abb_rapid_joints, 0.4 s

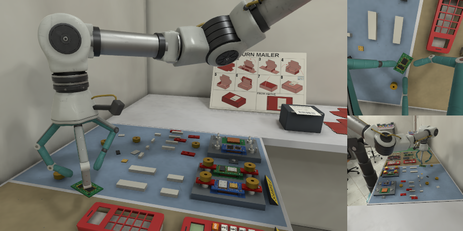R joints 52 19 -56 69 -131 94 149, 576 -52 12, -2 -1 -100, 36 93 -2, 48, tips 0 -30 167, 26 15 167, -26 15 168. Torso joints 493. Base. Camera 308 315 298, 21 -93 -30, -97 -22 2
MoveAbsJ [51.8,18.6,-55.5,69.4,-130.6,94.5,149.3], vmax, fine, tool0;
g_MoveTo 47.8;
Set_thumb [0.0,-30.4,167.4];
Set_index [26.3,14.9,167.3];
Set_middle [-26.2,15.0,167.5];
Set_torso [492.6];
Set_base [0.0,0.0,0.0];

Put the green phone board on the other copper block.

MoveAbsJ [51.7,17.5,-55.7,67.2,-131.5,92.9,149.0], vmax, fine, tool0;
g_MoveTo 47.6;
Set_thumb [0.0,-30.6,167.3];
Set_index [26.2,14.8,167.3];
Set_middle [-25.7,15.2,167.7];
